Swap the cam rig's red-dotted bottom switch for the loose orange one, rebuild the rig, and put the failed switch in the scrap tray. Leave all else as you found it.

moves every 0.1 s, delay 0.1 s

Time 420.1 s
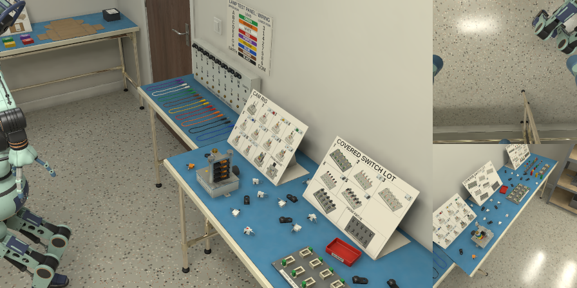C533 R328753579500600499503501600142t500418647i571541647m429541647e280672649

hold
B501499500
B503498500
B505496501
B508493501
B511490501
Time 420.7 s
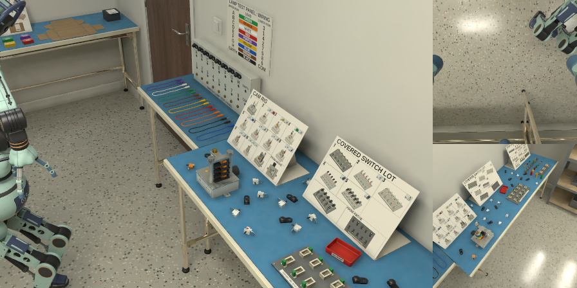C533 R329753578500600499503501600142t500418647i571541647m429541647e281672649

B514488501
B517487502
B519485502
B522482502
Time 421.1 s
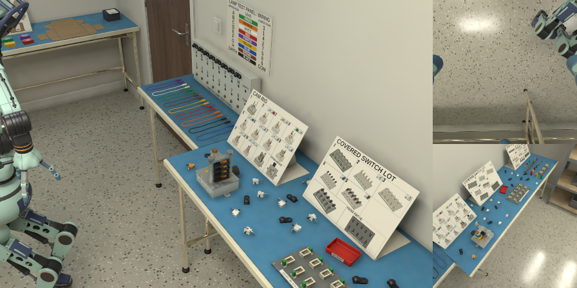C533 R335753573500600499503501600142t500418647i571541647m429541647e287672644

B524480502
B526478503
B528476503
B531474503
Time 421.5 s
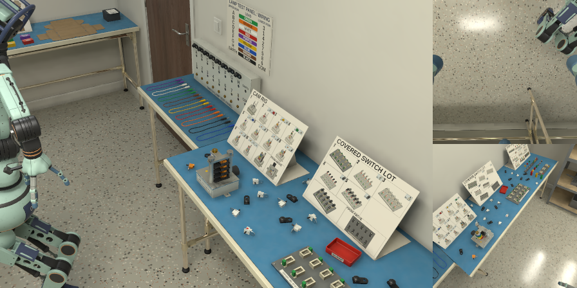C533 R346753565500600499502501600142t500418647i571541647m429541647e297672635

B533473503
B535471504
B537470504
B539468504
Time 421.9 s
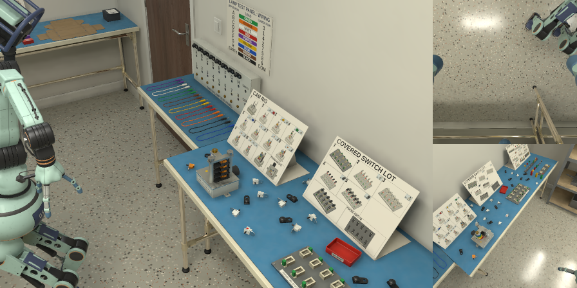C533 R361753553500600499501501600142t500418647i571541647m429541647e312672623

B540466504
B541465504
B543464504
B544464504
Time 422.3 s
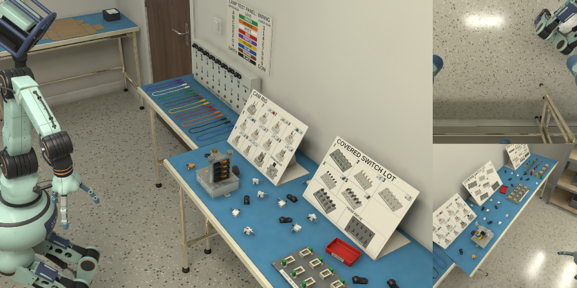C533 R379753539500600499500501600142t500418647i571541647m429541647e329672608

B545463505
B546462505
B547461505
B547461504
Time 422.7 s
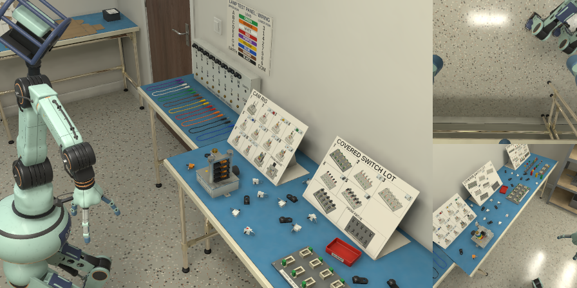C533 R400753524500600499499501600142t500418647i571541647m429541647e349672592

B549460505
B548461505
B548460505
B547461505
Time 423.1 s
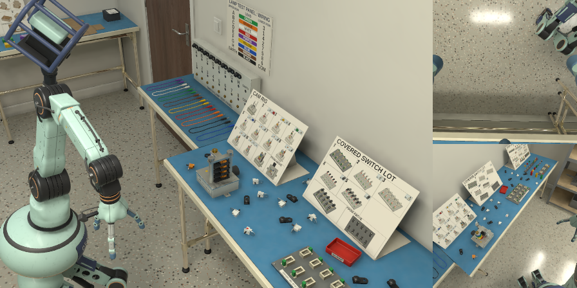C533 R423753508500600499497501600142t500418647i571541647m429541647e371672575

B549460505
B548460505
B548460504
B546462504
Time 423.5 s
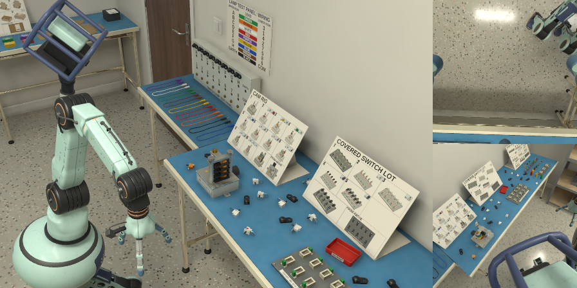C533 R446753492500600499496501600142t500418647i571541647m429541647e392672558

B545463505
B545463505
B543464504
B542465504
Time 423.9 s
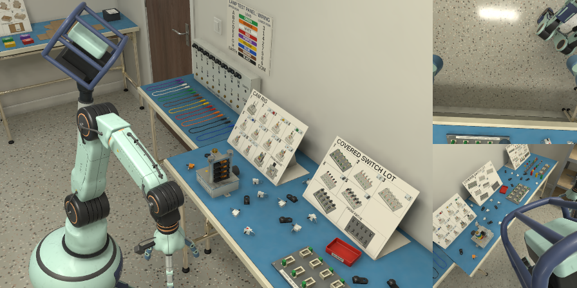C533 R468753477500600499494501600142t500418647i571541647m429541647e413672543

B540467504
B539468504
B538469504
B536470504
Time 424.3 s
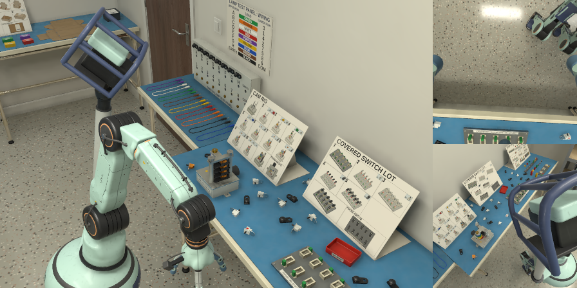C533 R487753464500600499493501600142t500418647i571541647m429541647e432672529

B533472503
B531474503
B529476503
B528477503
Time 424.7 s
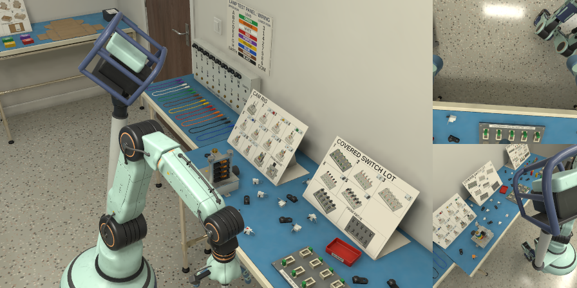C533 R504753453500600499492501600142t500418647i571541647m429541647e448672518

B525479503
B522482502
B520484502
B517486502
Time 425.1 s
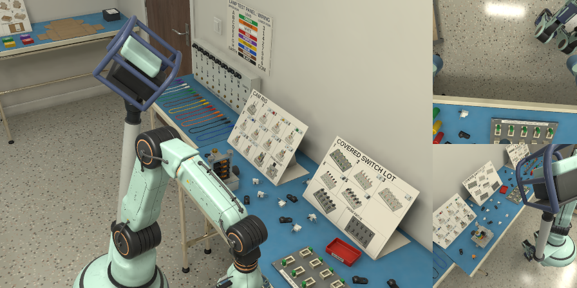C533 R516754446500600499491501600142t500418647i571541647m429541647e460672510

B515488501
B512490501
B509492501
B506494501
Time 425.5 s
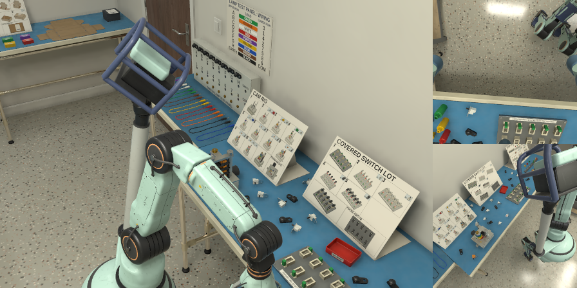C533 R524753441500600499491501600142t500418647i571541647m429541647e467672505

B504496500
hold
hold
hold
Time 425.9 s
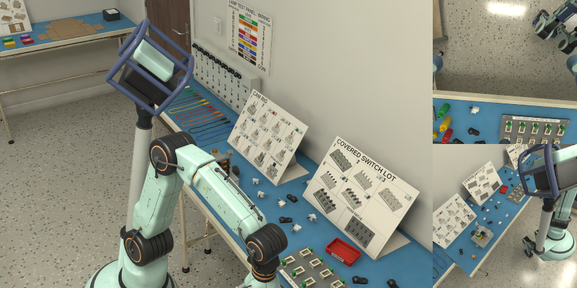C533 R526754439500600499491501600142t500418647i571541647m429541647e469672503

R498500523500510500500t500508500i493496500m507496500
R497500546500519500500t500512500i490494500m510494500
R496499555500522500500t500511500i490495500m510495500
R496499554500523500500t500509499i491495499m509495499
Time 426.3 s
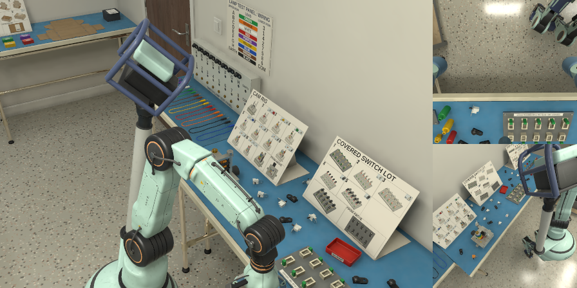C533 R525754449500600499505501600133t500425647i565537647m435537647e464671509

R497500554501524500500t500506500i491495500m509495500
R497500554501523500500t500505500i491494500m509494500
R497500554501522501500t500505500i490494500m510494500
R497500554501522501500t500507500i490494500m510494500
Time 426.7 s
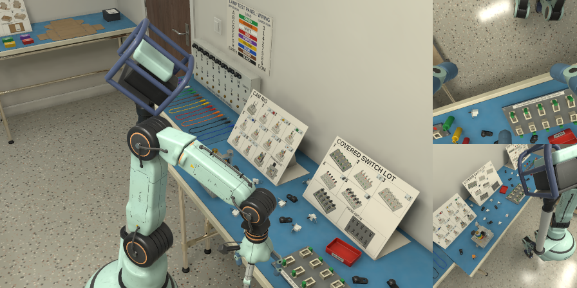C533 R524754473501600498540501592110t500435647i553531647m447531647e451669518

R497500554501523500500t500508500i490494500m510494500
R496500553501523500500t500508500i490494500m510494500
R496500555501524500500t500508500i490494500m510494500
R497500555501523500500t500508500i490494500m510494500
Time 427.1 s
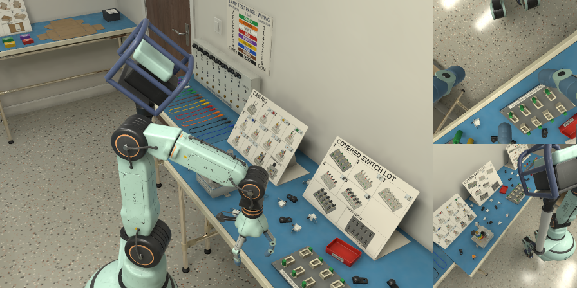C533 R522754497500600498568501573086t500444647i542524647m458524647e440669516

R497500554502523500500t500509500i489494500m511494500
R497500554502523500500t500511500i489494500m511494500
R497500554501523500500t500512500i489494500m511494500
R497500555501523500500t500512500i495497500m505497500
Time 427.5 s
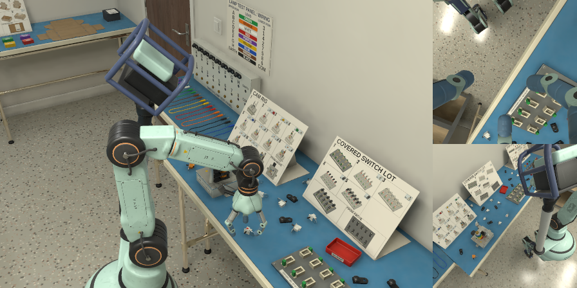C533 R521754521500600498589501545060t500455647i530517647m470517647e438669508

R497500555501523500500t500512500i496498500m504498500
R497500554501522500500t500509500
R497500554501523500500t500504499i492496498m508496498
R498500555502523500500t500505500i499499500m501499500
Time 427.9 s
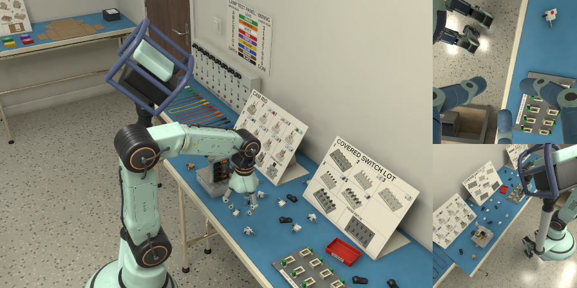C533 R519754545500600498599500512041t500469647i523514647m477514647e447669504

R498500555501523500500t500506498i493496497m507496497
R497500555501523500500t500503500i503501500m497501500
R497500556501523500500
R497500554501523500500
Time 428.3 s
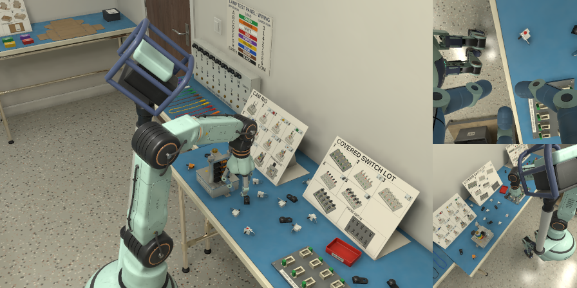C533 R518753568500600498597500477029t500475646i518511645m482511645e459670510

R497501556501523500500
R497501555501523499500i501501501m499501501
R497501555501523499500
R497500556501523500500
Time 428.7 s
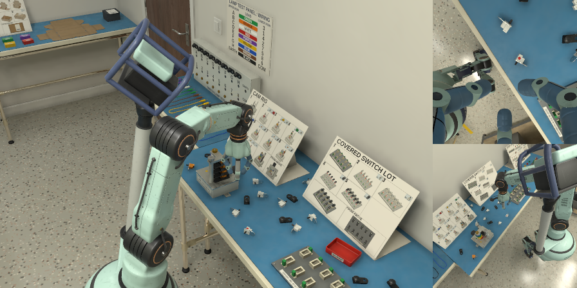C533 R517754592500600499583499445036t500474646i522513646m478513646e468673523

R497501556501524500500
R497502556501524500500
R497504555501523500500
R497507555501523500500
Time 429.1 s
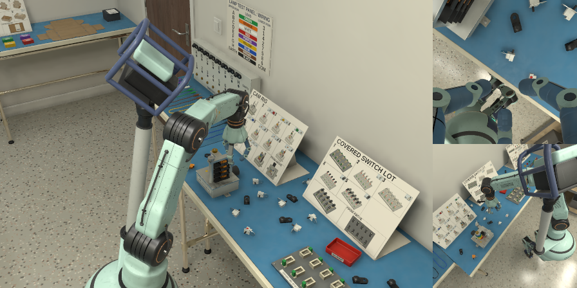C533 R515754616500600499559499419037t500474646i523513647m477513647e475679540

R497511553500523500500
R497514553500524499500
R498518553501523499500
R498519548501521499500
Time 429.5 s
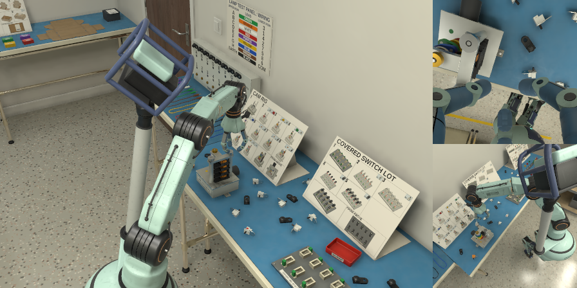C533 R514758639500600499527499404037t500474646i523513647m477513647e479691561

R499513528501513500500
R499505509
hold
hold
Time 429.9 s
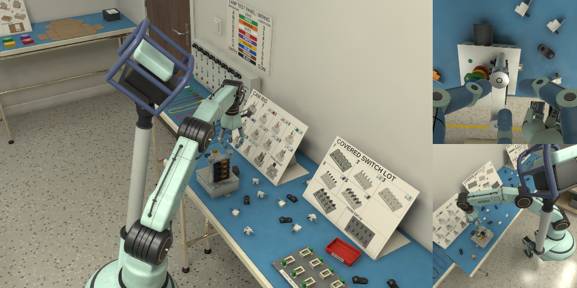C533 R513763653500600500507500400037t500474646i523513647m477513647e480702573

R499510504500499500500
R498519507500498500500
R499520505
R499516502
